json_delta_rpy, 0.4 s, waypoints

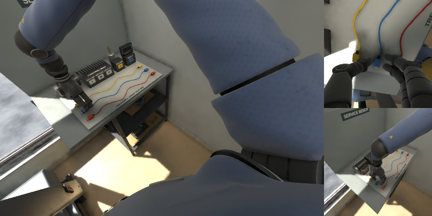R 698 203 53, -3 1 -100, -79 -61 2, 27, tips 0 -25 176, 15 24 178, -15 24 178. Base. Camera 126 -30 598, 57 -23 -79, -38 -92 0

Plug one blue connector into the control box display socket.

{"arm": {"position": {"x": 0.4, "y": -0.2, "z": -20.8}, "thumb": {"thumb_x": 0.0, "thumb_y": -0.8, "thumb_z": 0.3}, "index": {"index_x": 0.0, "index_y": 0.8, "index_z": 0.2}, "middle": {"middle_x": 0.0, "middle_y": 0.8, "middle_z": 0.2}}, "base": {"forward": -0.2, "left": 0.1, "turn_left": 0.0}}
